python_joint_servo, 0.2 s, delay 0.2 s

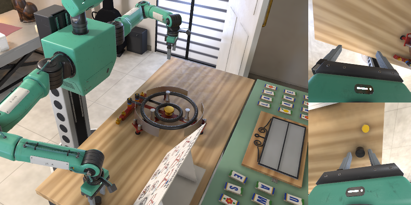R joints 80 80 -90 104 86 -81 24, 500 -511 30, -1 -1 -100, 1 -100 1, 52. L joints 90 99 -78 133 -82 99 -135, 344 456 173, 0 0 -100, 18 -98 0, 110. Torso joints 557. Base. Camera 968 -973 1006, -36 70 -62, 88 48 3
right.servo_j([1.395, 1.395, -1.573, 1.809, 1.494, -1.417, 0.414])
right.gripper.move(0.052)
left.servo_j([1.575, 1.720, -1.360, 2.315, -1.425, 1.727, -2.349])
left.gripper.move(0.110)
torso.move(0.557)
base.move(0.000, 0.000, 0.000)

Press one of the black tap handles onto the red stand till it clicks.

right.servo_j([1.370, 1.390, -1.581, 1.803, 1.480, -1.384, 0.416])
